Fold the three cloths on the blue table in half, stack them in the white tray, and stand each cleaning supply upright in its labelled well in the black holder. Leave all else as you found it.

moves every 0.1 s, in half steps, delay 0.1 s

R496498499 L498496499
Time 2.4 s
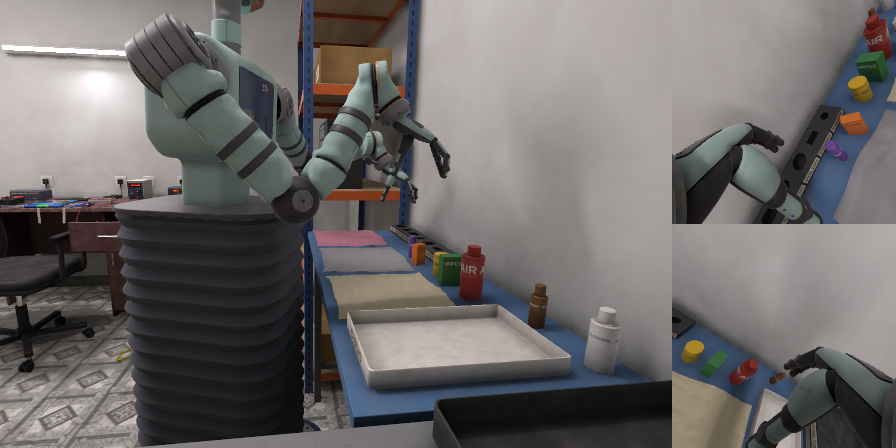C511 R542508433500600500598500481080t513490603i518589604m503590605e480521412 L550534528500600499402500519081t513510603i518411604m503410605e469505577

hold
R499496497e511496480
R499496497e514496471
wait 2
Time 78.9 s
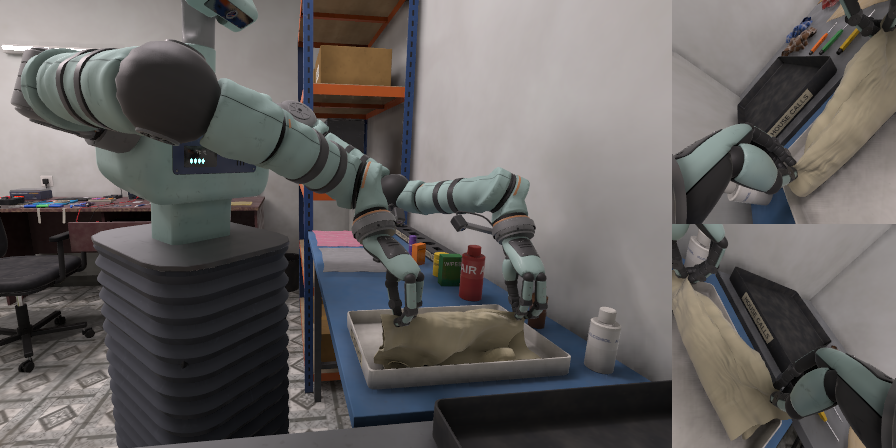C511 R522555364500600500546500411000t513536603i519546605m504547604e458486338 L572559378500600500488500599000t513463603i518453605m504453604e533521464

hold
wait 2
R497512514 L497506514
R497526528 L497516528
R495530534 L497520535
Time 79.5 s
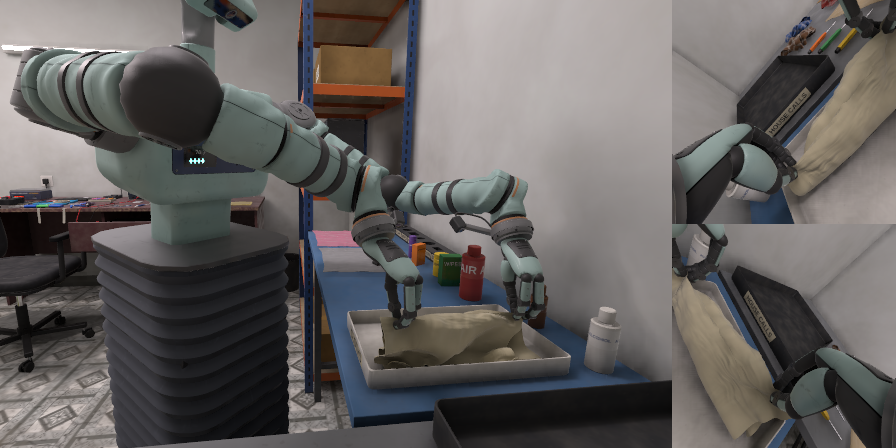C511 R522558367500600500546500411000t513536603i519546605m504547604e459488340 L572562381500600500488500599000t513463603i518453605m504453604e533523467

R495528534 L497518533
R497528535 L496518530
R496526537 L497518528
R496522537 L497518528
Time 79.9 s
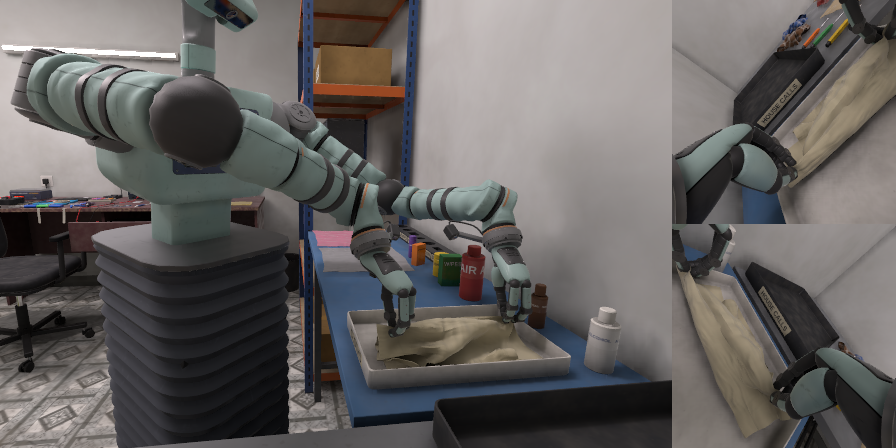C511 R522564373500600500546500411000t513536603i519546605m504547604e461492345 L571566387500600500488500599000t513463603i518453605m504453604e532525472

R497520535 L497516527
R496516530 L496512524
R495514528 L495508521
R493512527 L496506520
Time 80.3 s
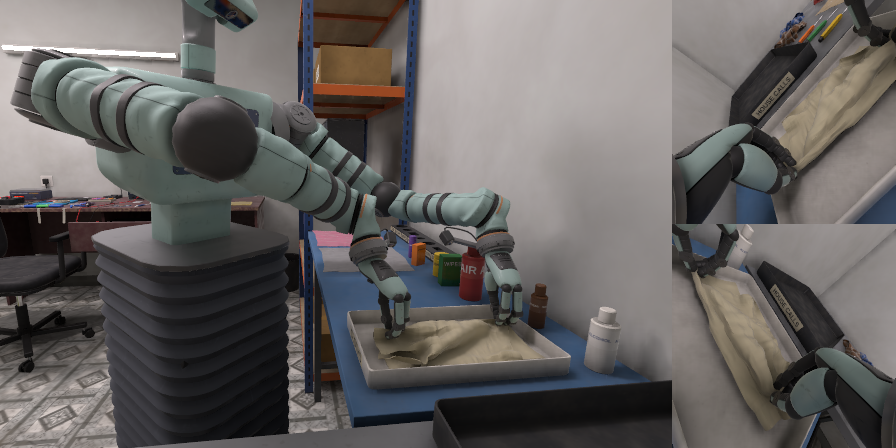C511 R522569381500600500546500411000t513536603i519546605m504547604e464496351 L571570393500600500488500599000t513463603i518453605m504453604e531527477

R494508523 L497504516
R496502513
L497498503
hold
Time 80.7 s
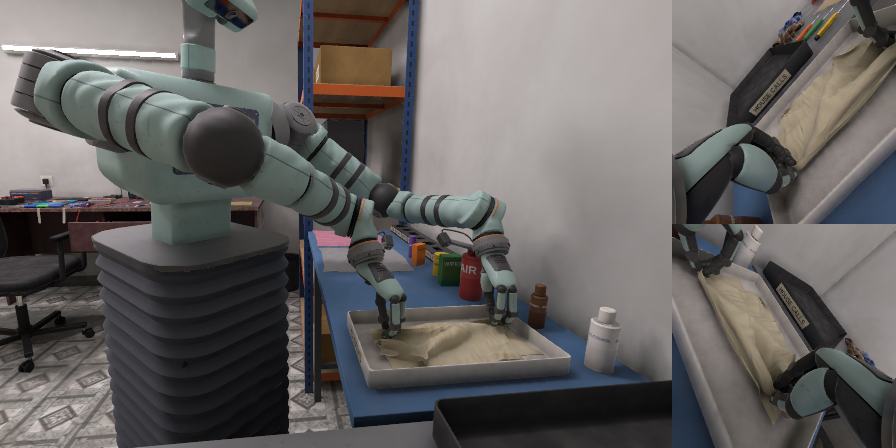C511 R521571385500600500546500411000t513536603i519546605m504547604e465498354 L571571396500600500488500599000t513463603i518453605m504453604e530528480

hold
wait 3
L497496497
hold
hold
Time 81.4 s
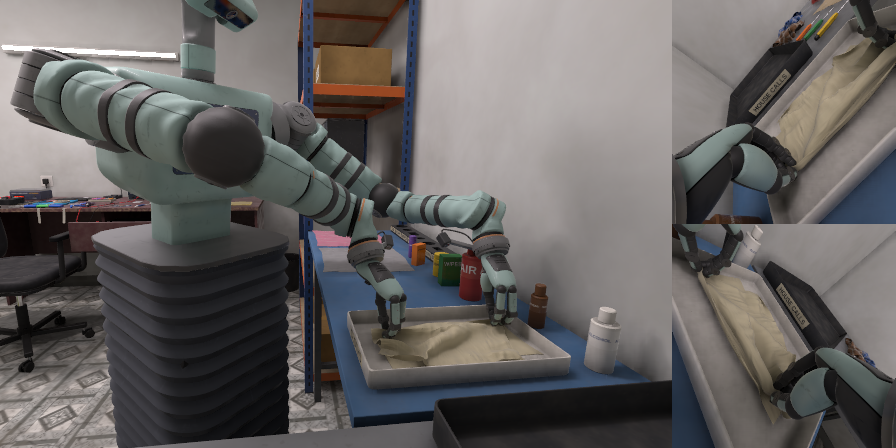C511 R521571385500600500546500411000t513536603i519546605m504547604e465498354 L571571395500600500488500599000t513463603i518453605m504453604e530528480

hold
R494496504 L494494504
R491496508 L493494508
R491494508 L493494508
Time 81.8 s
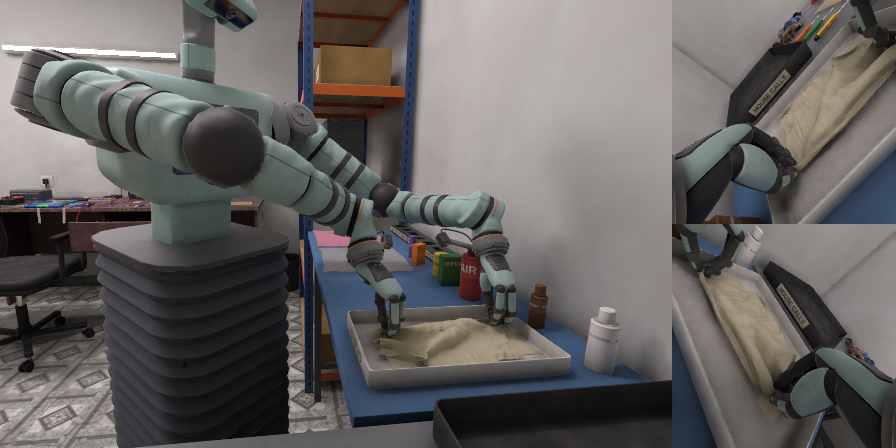C511 R521571386500600500546500411000t513536603i519546605m504547604e465498354 L571571396500600500488500599000t513463603i518453605m504453604e530528480

R491494508 L491494508
R490496509 L491496508
R493496508 L492496506
R494496504
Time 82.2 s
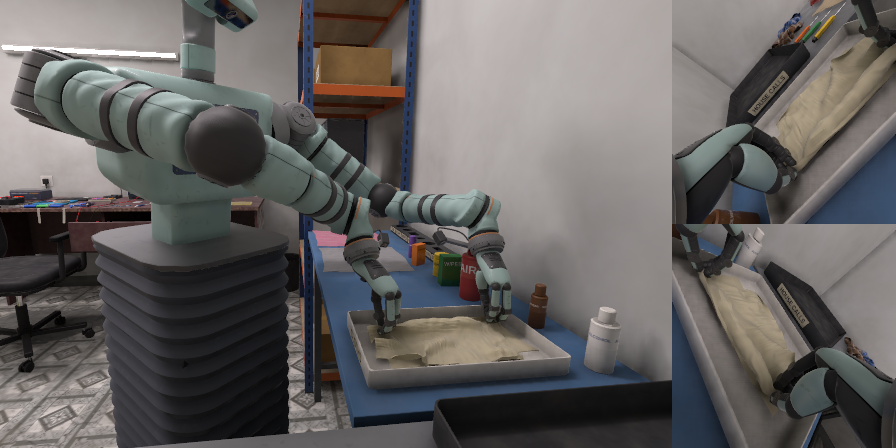C511 R520571388500600500546500411000t513536603i519546605m504547604e466498355 L569571398500600500488500599000t513463603i518453605m504453604e530528483

L497496501
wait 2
R498496499m500498500
Rt500504498i499495497m500499500 L497494497t500496499i499504499m499500500
R498494499t500496501i499502500m500503501 Lt500505501i499499500m500497501
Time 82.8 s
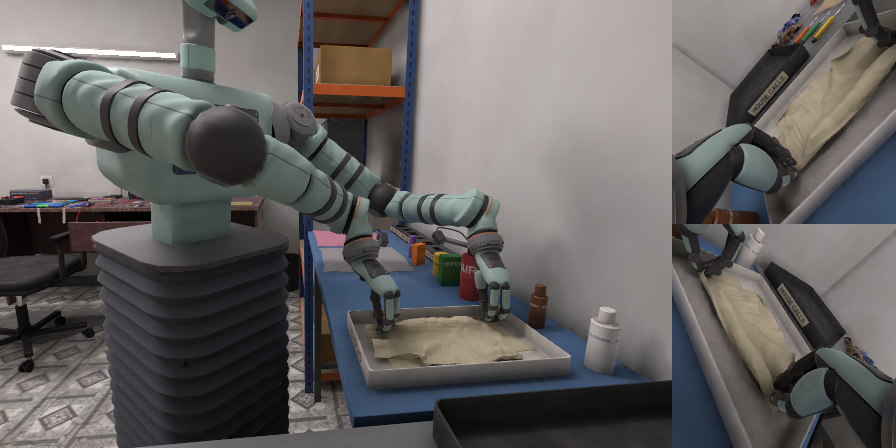C511 R519571388500600500546500411000t513536603i519546605m504547604e466497355 L569571398500600500488500599000t513463603i518453605m504453604e530528483

Rt499493502i499504500m500504501 L499494497t499509502i499496501m500496502
R496494501t499488502i499509501m500508501 L499492497t500513501i500492500m500493501
R496492501t500493501i500505500m500503500 L497492497t500507501i500496501m500497501
R497490501t500492500i500507500m500506500 L497492497t500508500i500494500m500494500
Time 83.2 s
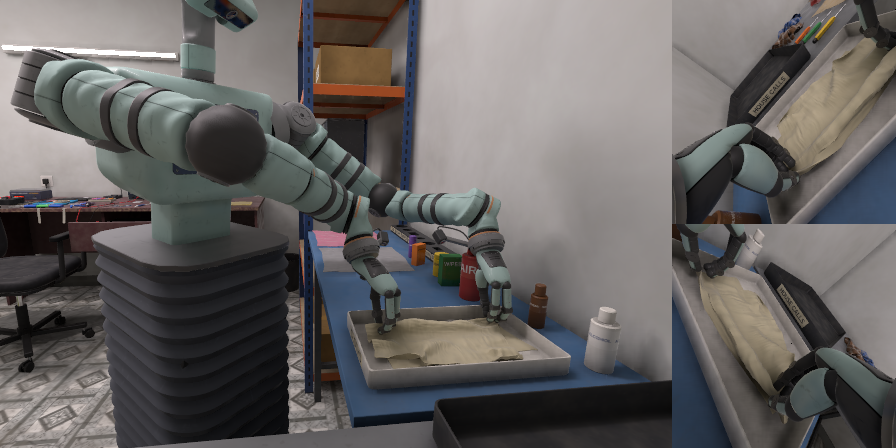C511 R519570388500600500546500411008t513530604i518550605m504551605e466497355 L570570397500600500488500599009t513471604i518449605m504449605e530528482

R497488501i500504500 L497488497t500504500
R496478501 L497478495
R492464499 L497468491
R491446497 L497456484
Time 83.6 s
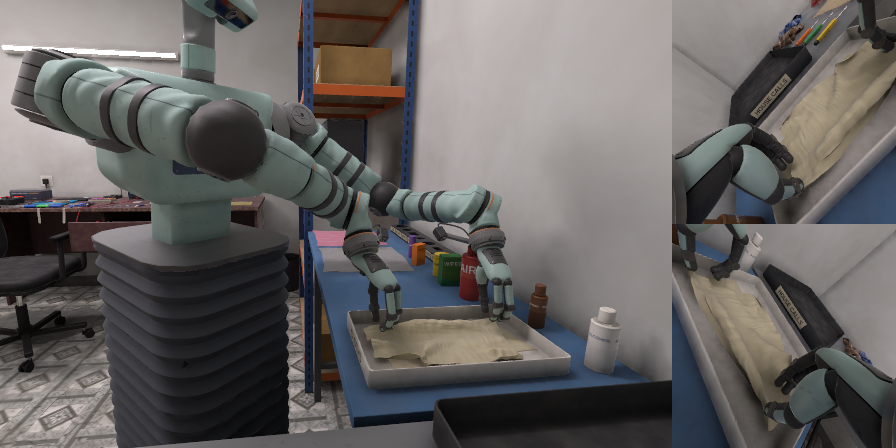C511 R519567388500600500546500411021t512522604i518556605m504556605e466495354 L570568396500600500488500599021t513477604i518444605m504444605e531527482

R489438496 L497450484
R492456499 L497466491
L497486497
hold
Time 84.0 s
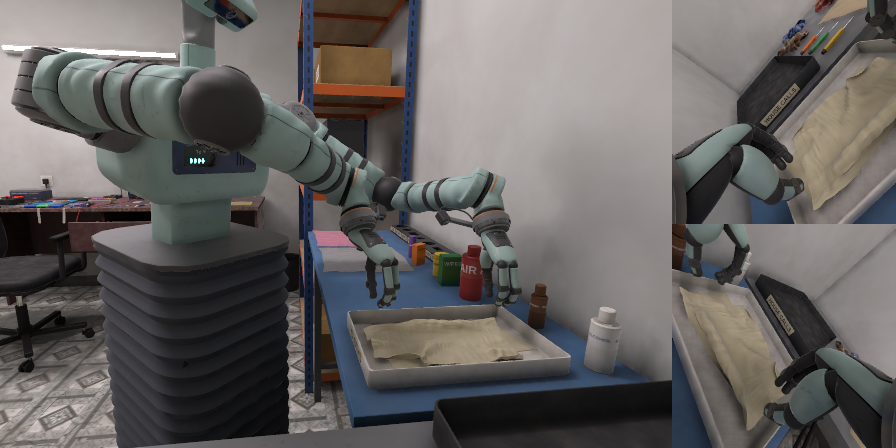C511 R518557388500600500546500411022t512522604i518557605m504556605e466488352 L569559393500600500488500599022t513478604i518443605m504443605e533524480

hold
hold
L497496491502500501500
L496496482506500500500t500496499i500502499m500502499
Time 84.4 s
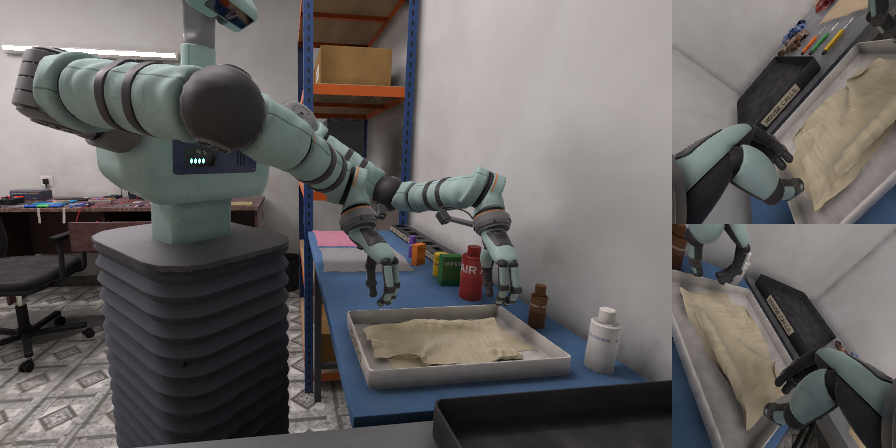C511 R518557388500600500546500411022t512522604i518557605m504556605e466487352 L570559393500600500488500599022t513478604i518443605m504443605e533524480

L496498475508500501500t500498500i500502500m500503500
L497500472508500501500t500498500i500501500m500501500
L495504465510500501500t500495499i500503500m500501500
L494506462510500501500t500497500i500503500m500504500
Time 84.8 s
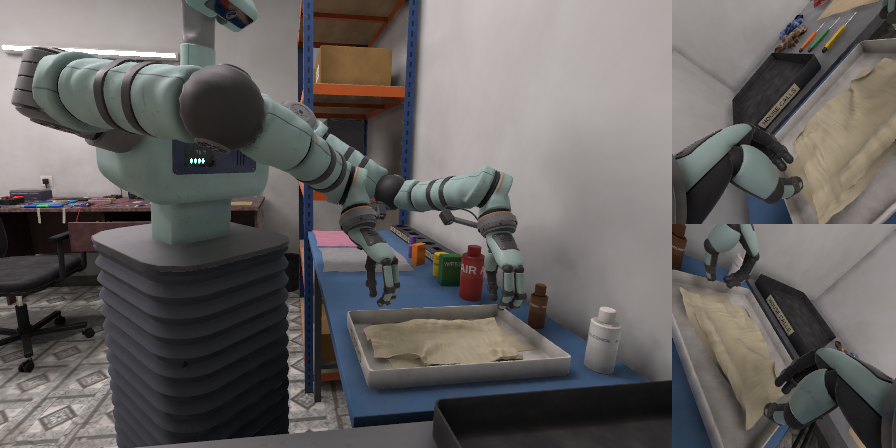C511 R518557388500600500546500411022t512522604i518557605m504556605e466487352 L569560388499600505488495599018t513475604i518445605m504445605e534522473

R496496499 L491510459510500501500i500504500m500505500
L491514459508500501500t500499501i500503500
L491518465504500499500t500499500i500501500m500501500
L489522471t501494498i500504499m500502499
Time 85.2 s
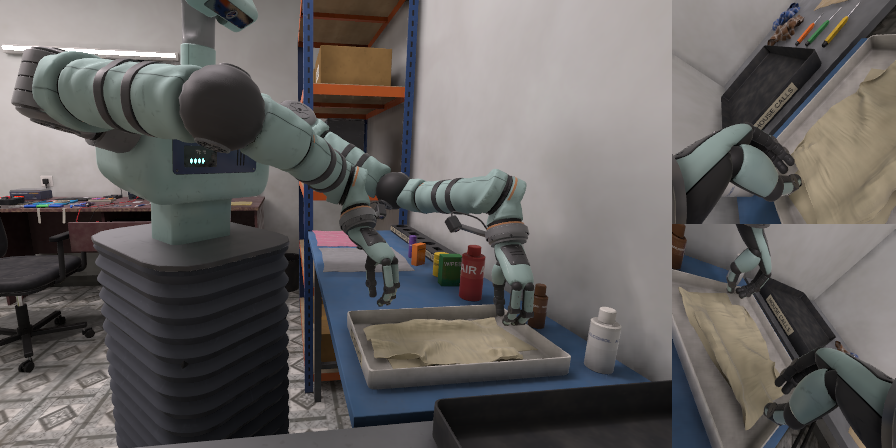C511 R518557387500600500546500411022t512522604i518557605m504556605e466487352 L568563380498599513488487598011t513472604i518449605m504449605e534520462

L491524478t500501500i500499500m500501500
L492526485t500497499i500502499m500502499
L494522492t500493498i500504499m500503499
L494516498t501489497i500507498m500503499
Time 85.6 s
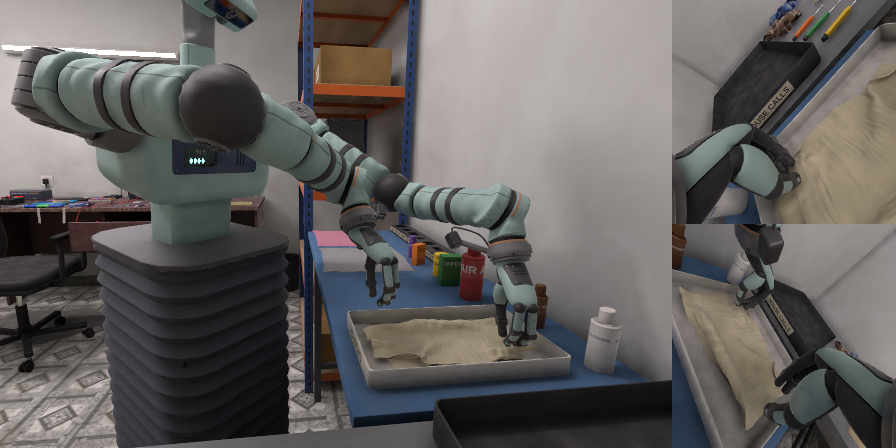C511 R518557388500600500546500411022t512522604i518557605m504556605e466487352 L566569375498599514488486598007t513470603i518450605m504451605e532521456

L497512501t501491497
L497510501t499507502i500496501m500498501
Lt499508503i500496502m500497501
Lm500496502
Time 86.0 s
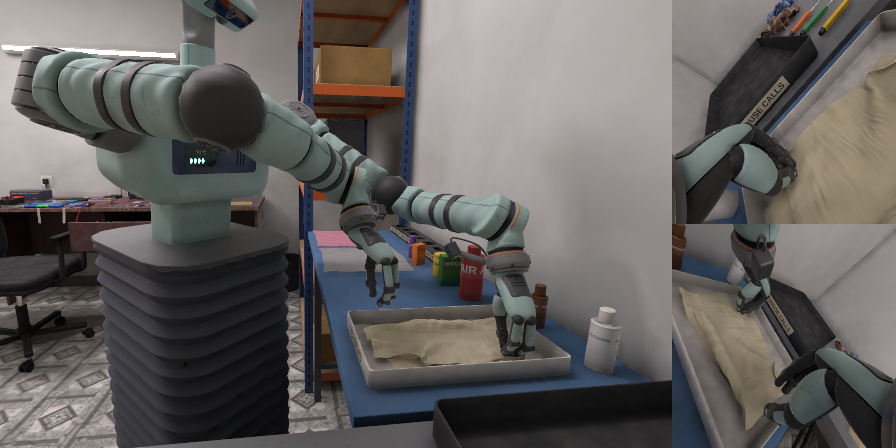C511 R518557388500600500546500411022t512522604i518557605m504556605e466487352 L566573374498599513488486598000t513464602i518454604m504454604e530522455

hold
hold
L502498501
L506498502i500498500
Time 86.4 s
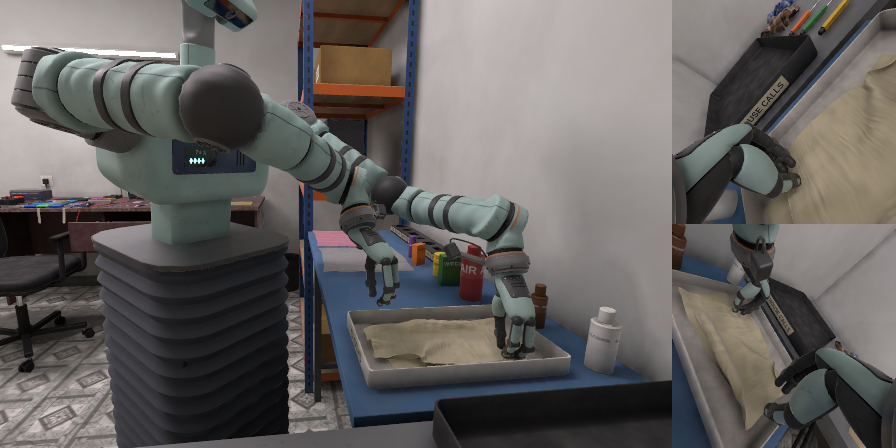C511 R518557388500600500546500411022t512522604i518557605m504556605e466487352 L566573374498599513488486598007t512471605i518451605m504451605e530522455

L508498503
L509498503
L509498505i500498501m499498500
L511498506i500499501
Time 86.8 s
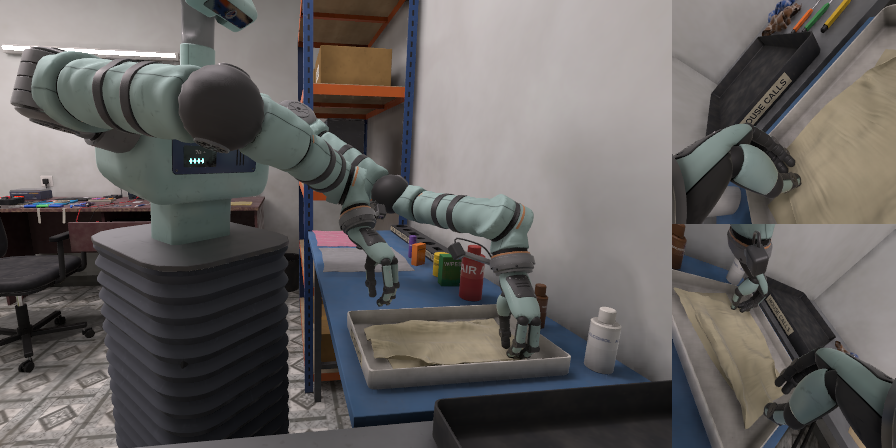C511 R518557387500600500546500411022t512522604i518557605m504556605e466487352 L568573375498599513488487598008t512471605i518450605m504451605e531521454

L515498507
L515500505
L515500505
L515500507
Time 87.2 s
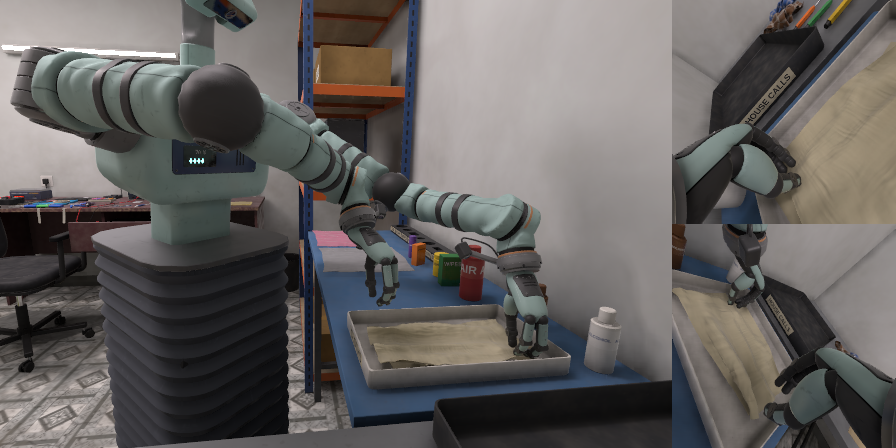C511 R518557388500600500546500411022t512522604i518557605m504556605e466487352 L572573376498599513488487598008t512471605i518451605m503449605e531520453

L515498507
L515498507m501500501
L509500505
hold
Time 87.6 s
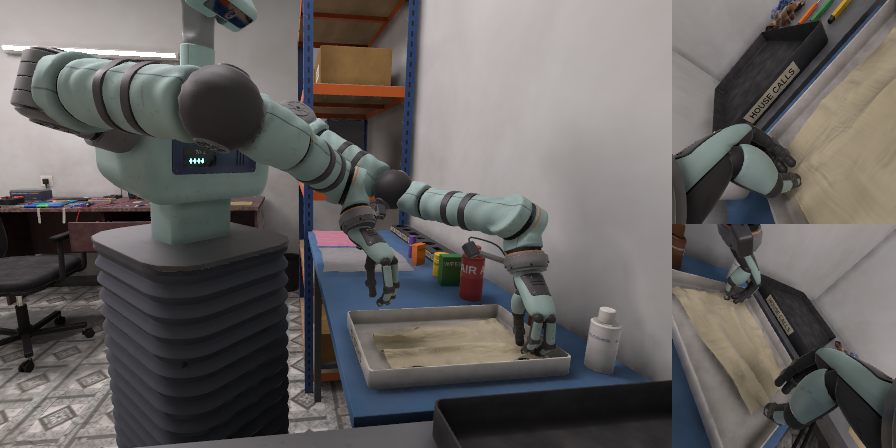C511 R518557387500600500546500411022t512522604i518557605m504556605e466487352 L575573377498599513488487598008t512471605i518451605m504450605e532518452

Li500498500
hold
L499498504
L497492503
L497484503
L495474503i500501500m499501500
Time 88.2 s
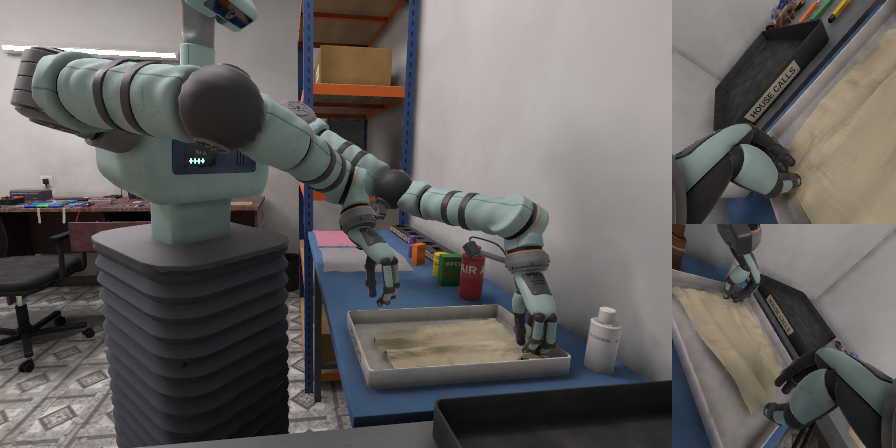C511 R518557387500600500546500411022t512522604i518557605m504556605e466487352 L575573377498599513488486598009t512471605i518449605m504450606e532518452

L492466504
L490460509498498499500
L486458516496496499500m500500499
L485458527492496497500
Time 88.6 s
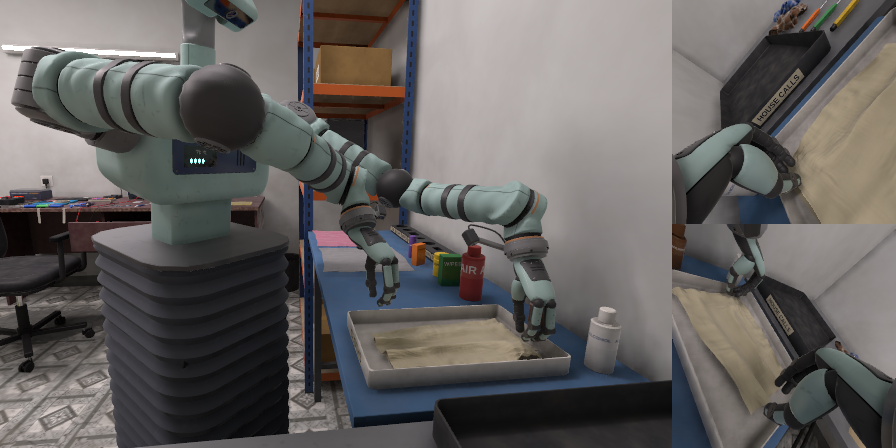C511 R518557387500600500546500411022t512522604i518557605m504556605e466487352 L575567378498599513487487598008t512471605i518450605m503450606e533518456

L482460534490494499500
L481464538488492498500
L482472536488492498500
L486480529492494499500
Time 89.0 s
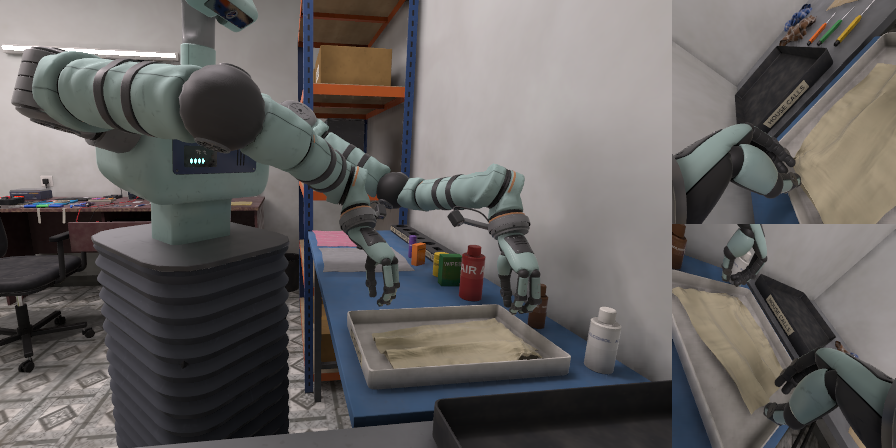C511 R518557388500600500546500411022t512522604i518557605m504556605e466487352 L572558385500600505482495598008t512471605i518450605m503450605e535521470

L489484521494496500500
L492490510
hold
hold
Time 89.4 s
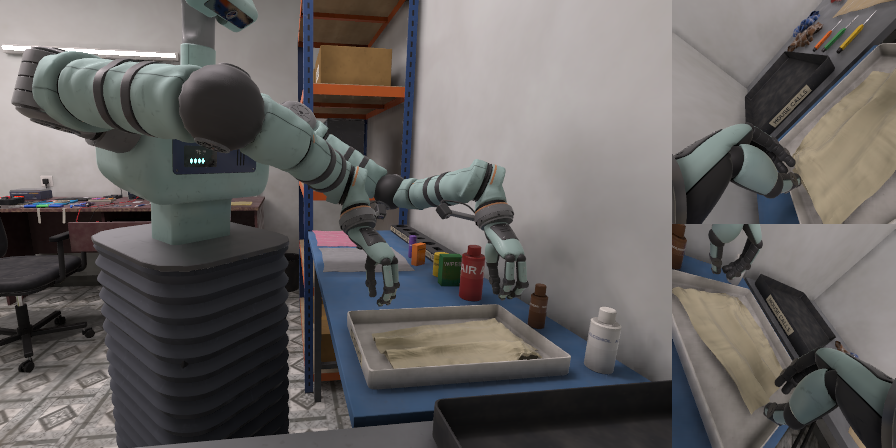C511 R518557388500600500546500411022t512522604i518557605m504556605e466487352 L570556390500600500479500598008t512471605i518450605m503450605e534522477

R497498497500498500500t500499500i500501500m500501500 L493496502500498500500t500501500i500499500m500499500
R494496494500496500500t500498500i500502500m500502500 L489496503498494499500t500503500i500498500m500497500
R492496491500496500500 L486496504498492499500
R494496487500496500500t500497500i500503500m500503500 L485496506500492500500i500498500
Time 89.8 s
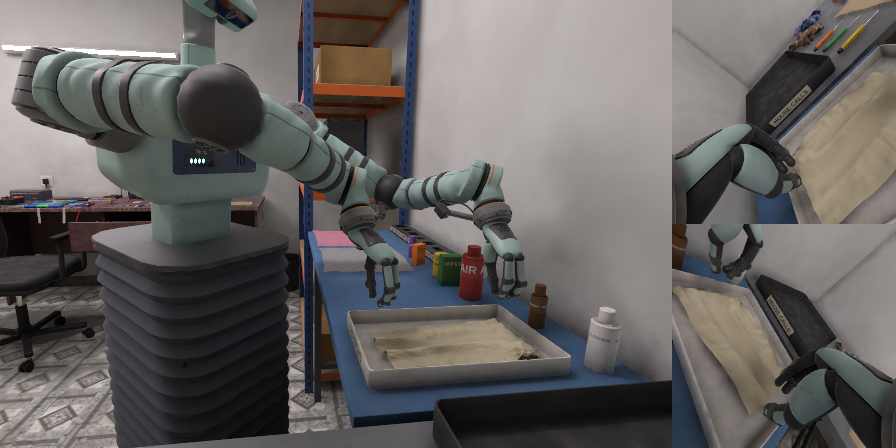C511 R517557387500600500547500412023t512521604i518557605m504557605e466487351 L569556390500600500477500597010t512472605i518449605m503449605e534523478

R492496485501494498500 L483496507500492500500t500503500i500497500m500497500
R492496485501494498500t500497500i500503500m500503500 L481496506500490500500
R492496480498492499500t500497500i500503500m500503500 L477496507500486500500t500505500i500495500m500496500e490514509
R490494480498490499500 L473496510500484500500t500502500i500498500m500498500
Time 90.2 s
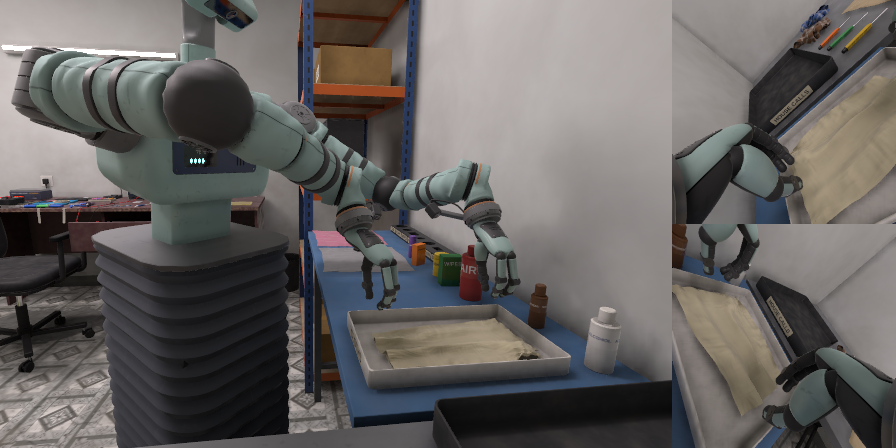C511 R516557384501600500550500414029t512519604i518560605m504560605e464487347 L566555391500600499470501595016t512475605i518446605m503446605e533524481

R487494475500490500500t500495500i500504500m500504500 L472494509499482497500t500506500i500494500m500494500
R488494473500488500500t500497500i500502500m500502500 L469496511499480497500t501502500i500498500m500498500
R489494471498488499500t500494500i500506500m500506500 L466496512500480500500t501507500i500493500m500493500
R487494470498488499500t501498500i500502500m500502500 L466496514500478500500t500502500i500498500m500498500
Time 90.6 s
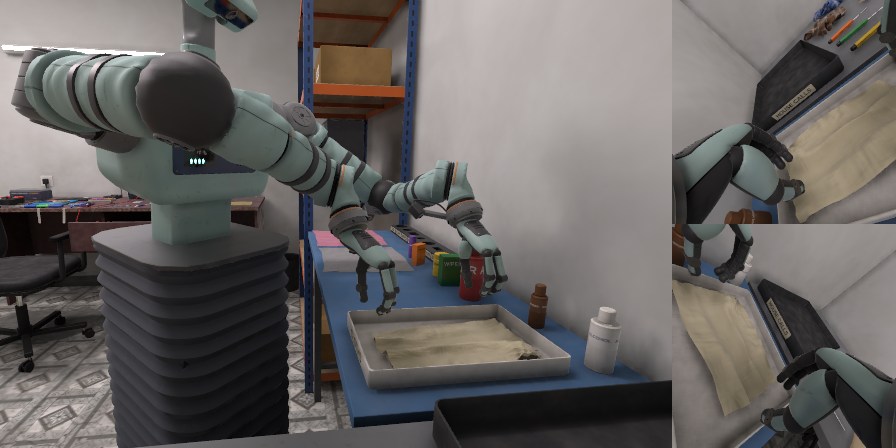C511 R515556378501600499558499418037t512515604i518564605m504564605e460487341 L560555394501600498457502590026t512480605i518442605m503441605e531527485

R487494470500486500500t501493500i500507500m500507500 L466496514500478500500t500507500i500493500m500494500
R487494470500486500500t500498500i500502500m500502500 L465494511500478500500t500502500i500498500m500499500
R489494471499488497500t500493500i500507500m500507500 L466496512498480499500t500507500i500493500m500494500
R488496473499488497500t500498500i500501500m500502500 L468496513498480499500t500502500i500499500m500498500
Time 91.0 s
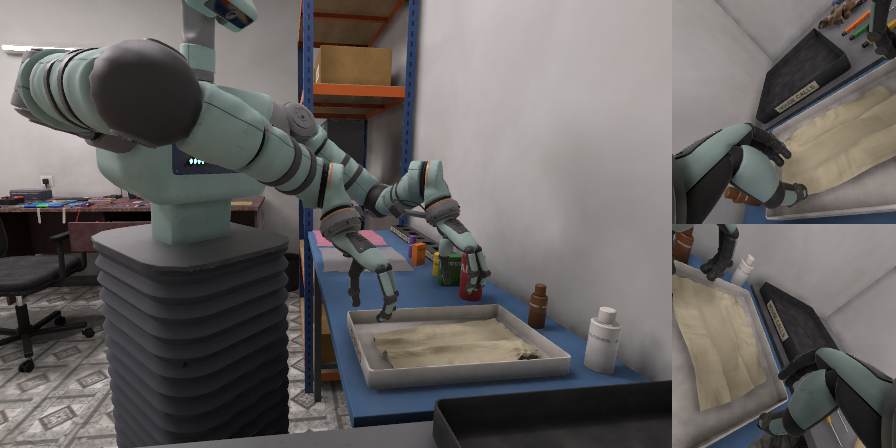C511 R512555372501600498566498425047t513509604i518570605m504570605e454487333 L553555397501600498442502582036t513485605i518436605m503436605e528530487

R489496475500490500500t500493500i500506500m500507500 L469496511500482500500t500507500i500494500m500493500
R491494478500490500500t500498500i500501500m500502500 L472496508500484500500t500502500i500499500m500498500
R492494480498492499500t500494500i500506500m500506500 L477496507500486500500t500507500i500493500m500493500
R491496482498494499500t500498500i500502500m500501500 L480496508500488500500t500502500i500498500m500498500
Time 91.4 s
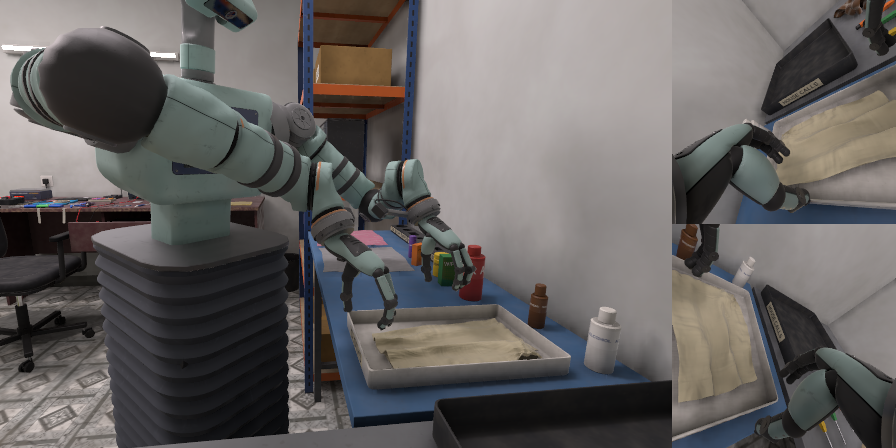C511 R510555366502600498572497431057t513504604i518574606m503575605e448486328 L547554399502600497431503573046t513490605i518432605m503431605e525533488

R492496485500494500500t500495500i500505500m500504500 L483496507500490500500t500507500i500493500m500493500
R493496489500494500500t500498500i500502500m500502500 L485496506501492498500t500503500i500498500m500498500
R494496492500496500500t500496500i500504500m500504500 L488496504501492498500t500508500i500493500m501493500
R496496492500496500500 L491498503500494500500t500507500i500493500m501493500
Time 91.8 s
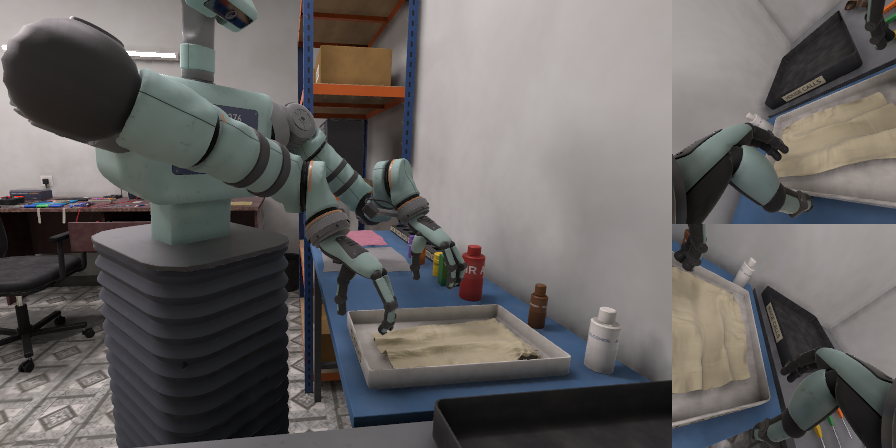C511 R509554363502600497575497434065t513501604i518578606m503578605e445486325 L544554401503600497426504567056t512495605i518426606m503426605e523535488

L493498502
R496498499 Lm500497500
hold
hold
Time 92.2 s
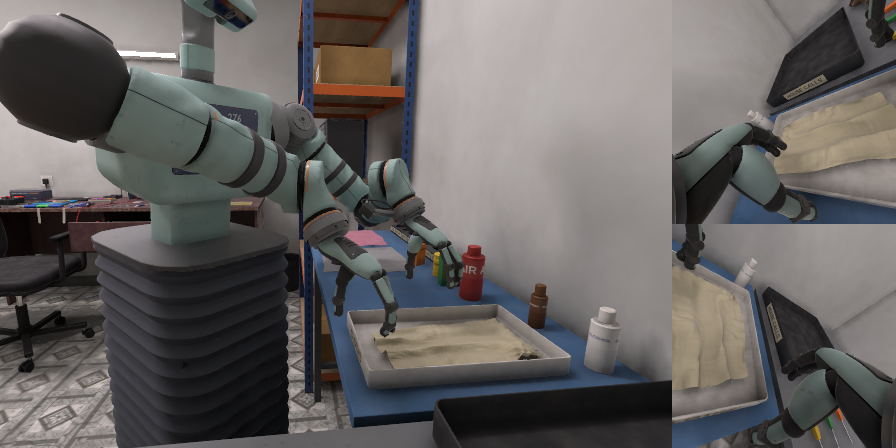C511 R509554362502600498576497436070t513498604i518581606m503581605e444486324 L542554401503600497424504565070t512502605i518419606m504419605e522536488

hold
B499501506
B496504516
B494506527
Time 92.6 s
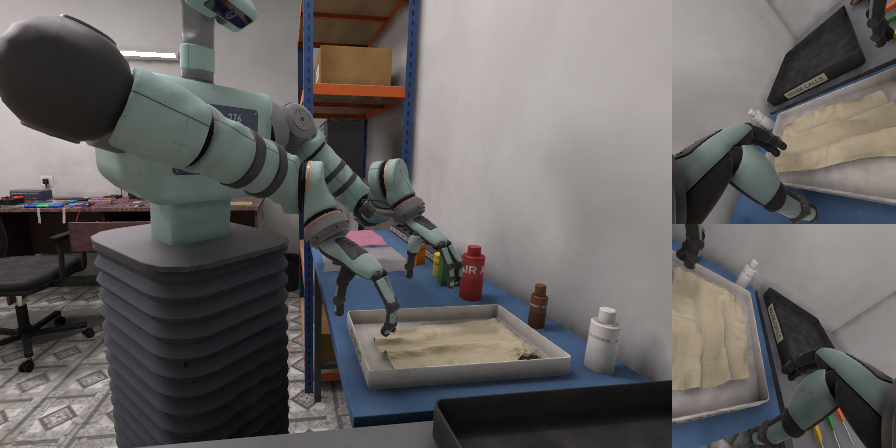C511 R510555363502600498577497437070t513498604i518581606m503581605e444486324 L543554403503600498423503564070t512502605i518419606m504419605e522536489

B491508538
B489511548
R499496504 B487513556
B485514564
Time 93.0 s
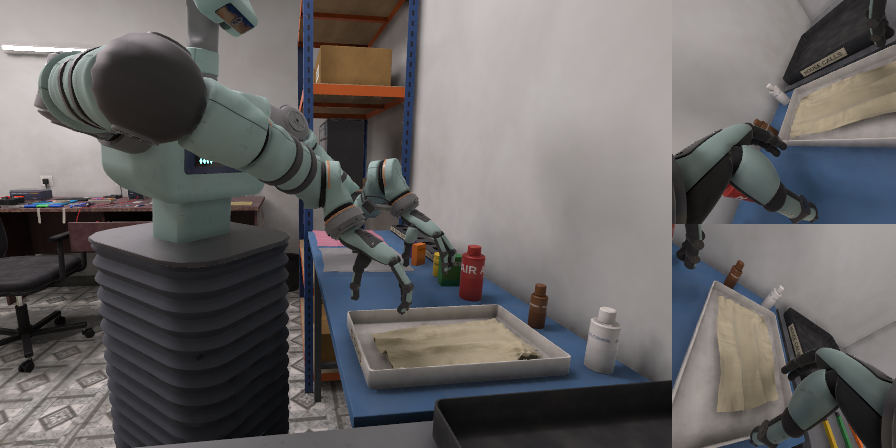C511 R519554384503600498586497449070t513498604i518581606m503581605e461486337 L546554429503600498414504552070t512502605i518419606m504419605e512536511

B484515569
B483515573
B482516576
B482517577
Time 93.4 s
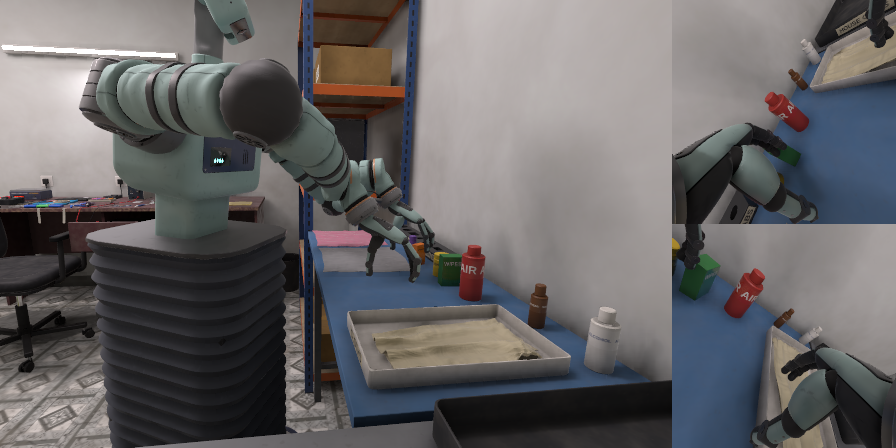C511 R527554413503600498594497466070t513498604i518581606m503581605e477486352 L544554462503600498406504534070t512502605i518419606m504419605e498536533

B482516576
B483515573
L497496497 B484515569
B485514563
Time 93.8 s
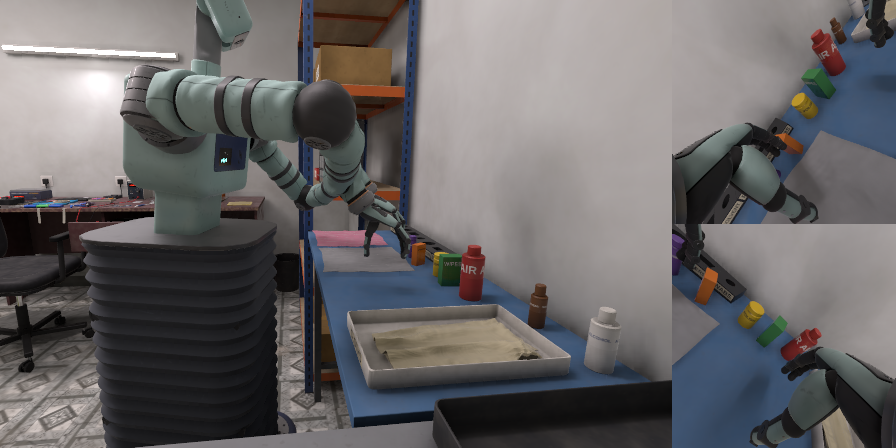C511 R528554449503600499599497489070t513498604i518581606m503581605e493486378 L534554500504600499401504511070t512502605i518419606m504419605e472536558

B487512555
B489510546
B492508537
B494506526
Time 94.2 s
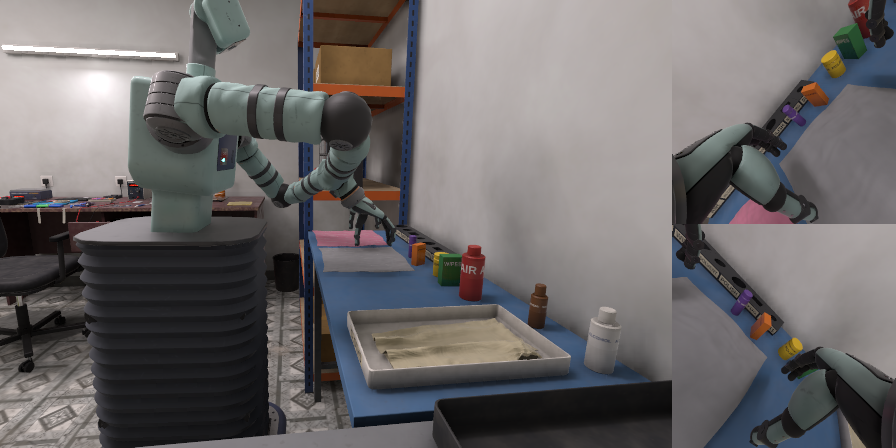C511 R523554475504600500600497506070t513498604i518581606m503581605e503486402 L520554527504600500400504494070t512502605i518419606m504419605e446536575

B497503515
hold
hold
hold
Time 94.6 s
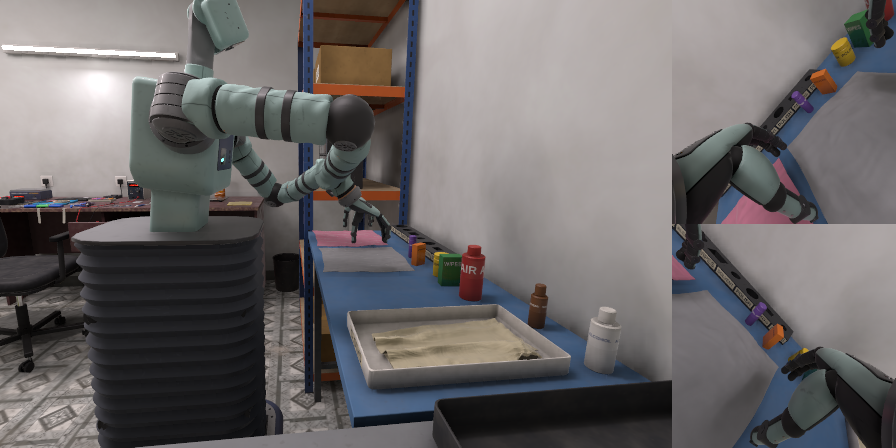C511 R522554479503600500600497509070t513498604i518581606m503581605e504486406 L518554530504600500400504491070t512502605i518419606m504419605e442536577

hold
hold
hold
hold
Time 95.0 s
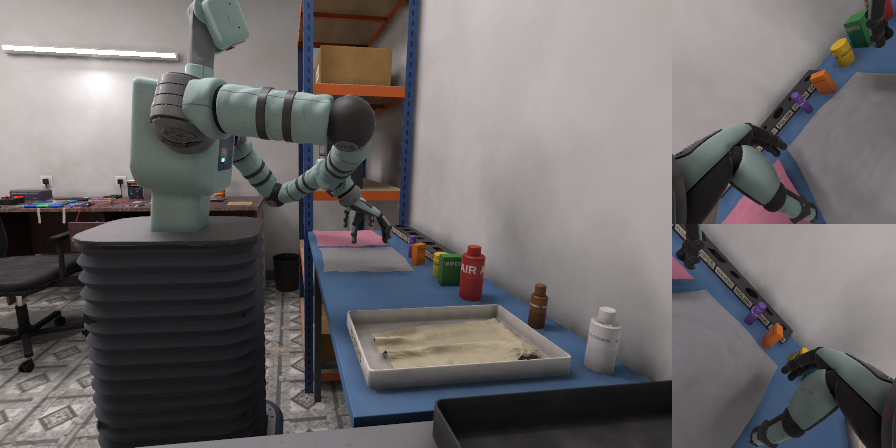C511 R522554478503600500600497509070t513498604i518581606m503581605e504486406 L518554530504600500400504492070t512502605i518419606m504419605e442536577

hold
R498504499 L498504499
R500514500 L498512499
R499522502 L500522500
R499528502 L500530500500498500500
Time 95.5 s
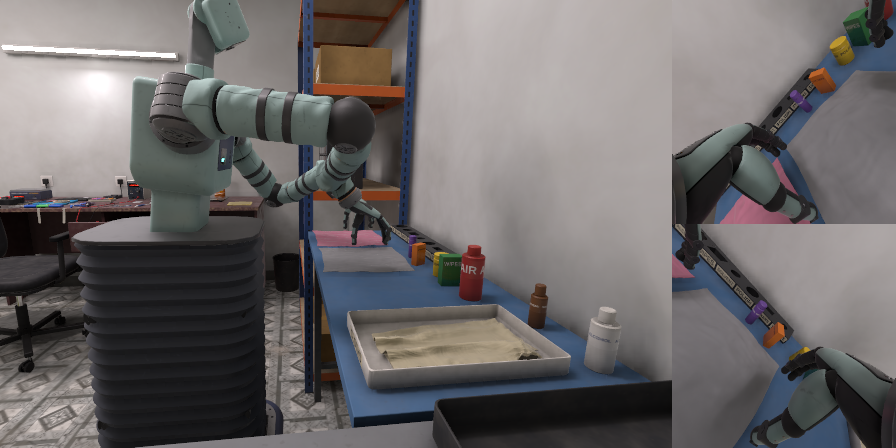C511 R523556479503600500600497509070t513498604i518581606m503581605e504487406 L518556530503600500400503492070t512502605i518419606m504419605e442537577

R501536503 L499536502
R501542503502498501500 L499542502
R500544500 L497544501501500503500
R498542499 L498540499
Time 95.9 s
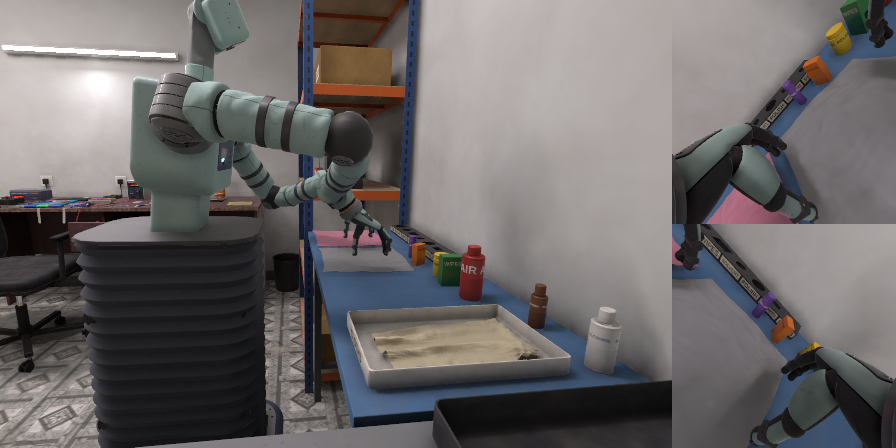C511 R523566479503600500599497510070t513498604i518581606m503581605e503495408 L519566531503600500400503491070t512502605i518419606m504419605e438539576

R498534499 L498534499500500500500
R498528499 L498528499
R498518499e497510508 L498518499
R496512499e500504506 L498512499
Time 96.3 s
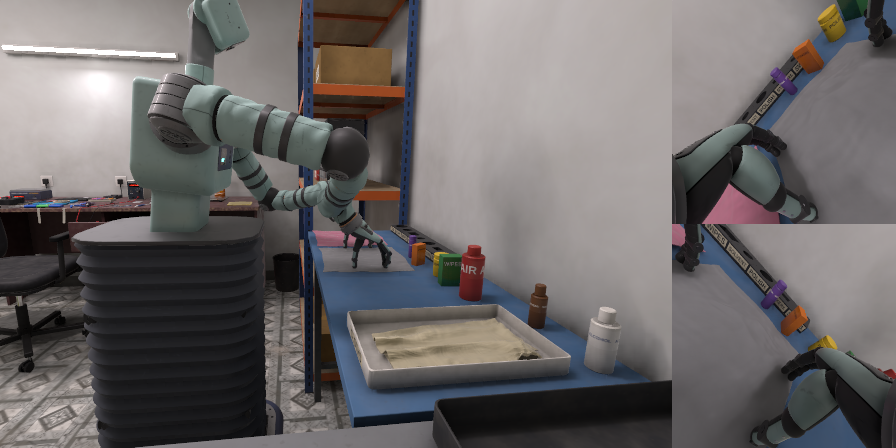C511 R523573480503600501599497510070t513498604i518581606m503581605e502499408 L518573531502600500400502491070t512502605i518419606m504419605e437540575

hold
R499504497
Rt501501500i500501500 Lm500501500
R499504497t501507501i500497500m500498500 Lt501494500i500503500m500503500
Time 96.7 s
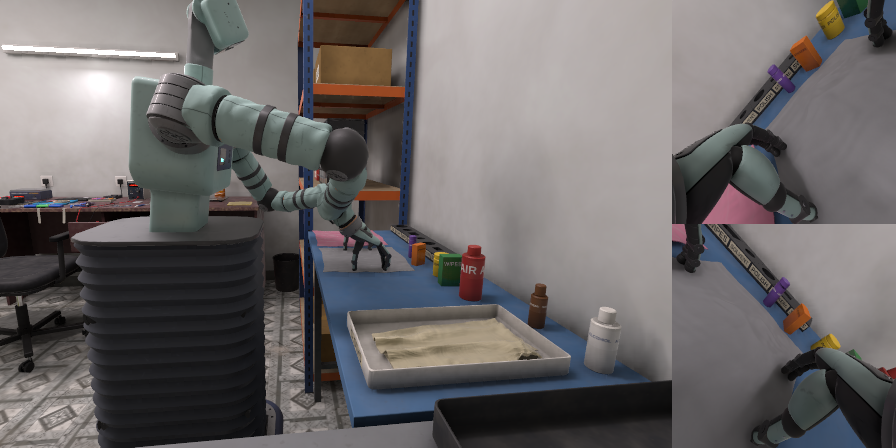C511 R523574480502600501599497510070t512498604i518581606m503581605e502499409 L518574531502600500400502491070t512502605i518419606m504419605e437541575

Rt501512501i500494501m500496500 Lt501489501i500507501m500504500
R499504497t501517501i499491501m500495500 Lt501485501i499509501m500506500
Ri499493501m500495500 Lt501484501i499508501m500506500
Rt501516500i500495500 Li500505500
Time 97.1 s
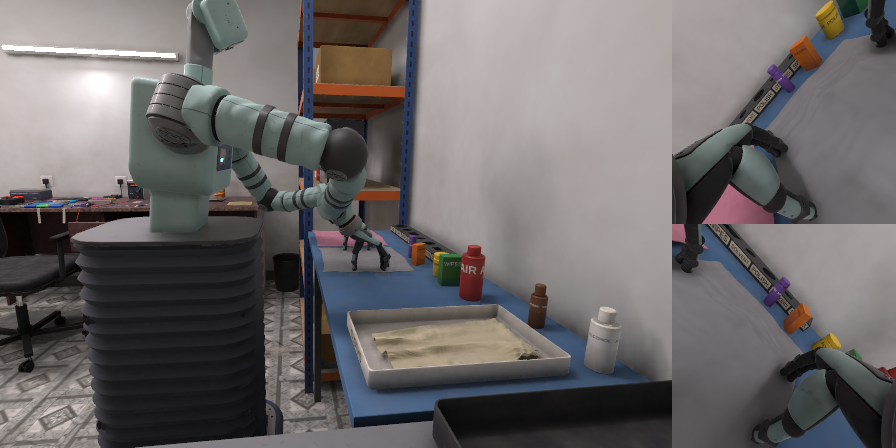C511 R523574480502600501599498510064t512500605i518576606m503578605e502499409 L518574531502600500400502491064t512500605i518425606m504422605e436541575

Ri500497500m500497500 Lt501486500i500504500m500503500
Rt501515500i500497500 Lm500502500
Rt501516500m500498500 Lt501486499i500503499m500503500
Ri500497500m500498500 Li500503499
